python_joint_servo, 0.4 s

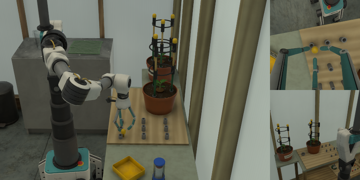R joints 92 75 -120 138 68 -71 24, 368 -303 879, -1 0 -100, 73 68 0, 42, tips 0 -27 199, 23 13 199, -25 14 199. Torso joints 422. Base. Camera 255 -1845 2074, 10 85 -52, 99 -11 0
arm.servo_j([1.603, 1.312, -2.092, 2.416, 1.190, -1.246, 0.416])
arm.gripper.move(0.042)
arm.move_thumb(0.000, -0.027, 0.199)
arm.move_index(0.023, 0.013, 0.199)
arm.move_middle(-0.025, 0.014, 0.199)
torso.move(0.422)
base.move(0.000, 0.000, 0.000)

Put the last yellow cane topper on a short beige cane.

arm.servo_j([1.582, 1.281, -2.157, 2.387, 1.115, -1.192, 0.440])
arm.gripper.move(0.029)
arm.move_thumb(0.000, -0.019, 0.199)
arm.move_index(0.017, 0.010, 0.199)
arm.move_middle(-0.020, 0.011, 0.199)
torso.move(0.423)
